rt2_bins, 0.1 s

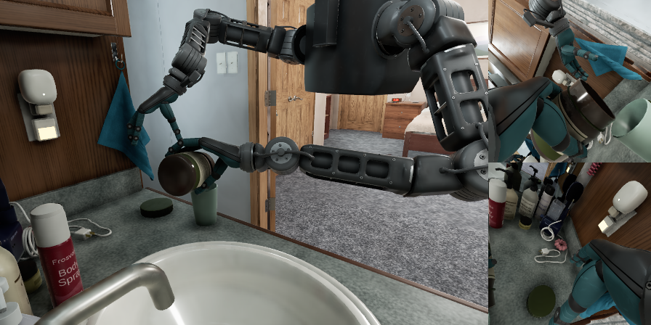R 578 -90 214, 0 0 -100, 99 -10 0, 96, tips 15 -12 123, 21 105 125, 4 106 125, -13 107 121. L 537 72 160, 72 -32 -62, -39 56 -73, 85, tips 15 0 125, 21 -102 125, 4 -98 126, -12 -99 122. Base. Camera 672 688 371, -39 -87 -29, -91 42 -2

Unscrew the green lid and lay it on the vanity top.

0 128 128 128 128 128 128 0 128 128 128 128 128 128 128 128 128 128 128 128 127 127 129 133 123 128 67 128 128 128 128 128 128 128 128 128 128 128 128 128 128 128
